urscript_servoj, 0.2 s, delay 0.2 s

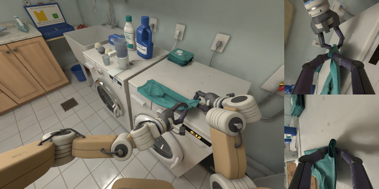R joints 20 -4 -9 120 65 -91 97, 497 -253 42, 72 16 -68, -58 -40 -71, 8, tips 0 -13 146, 0 12 146. L joints 43 4 -90 94 27 -30 62, 415 -171 78, 63 -77 -11, -40 -20 -89, 0, tips 0 10 145, 0 -7 145. Torso joints 458. Base. Head 3 46. Camera 105 3 479, 69 4 -72, 5 -100 0
servoj([0.3429, -0.0718, -0.1602, 2.0905, 1.1270, -1.5939, 1.6997]) # right
rq_move(238) # right
set_thumb([0.000, -0.013, 0.146]) # right
set_index([0.000, 0.012, 0.146]) # right
servoj([0.7588, 0.0680, -1.5634, 1.6385, 0.4685, -0.5166, 1.0855]) # left
rq_move(255) # left
set_thumb([0.000, 0.010, 0.145]) # left
set_index([0.000, -0.007, 0.145]) # left
set_torso([0.458])
set_base([0.000, 0.000, 0.0000])
set_head([0.0513, 0.7991])

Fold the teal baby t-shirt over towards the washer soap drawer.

servoj([0.3410, -0.0765, -0.1540, 2.0906, 1.1273, -1.5929, 1.6915]) # right
rq_move(255) # right
set_thumb([0.000, 0.011, 0.138]) # right
set_index([0.000, -0.018, 0.133]) # right
set_thumb([0.000, -0.002, 0.139]) # left
set_index([0.000, 0.011, 0.136]) # left
set_base([0.000, 0.000, -0.0001])
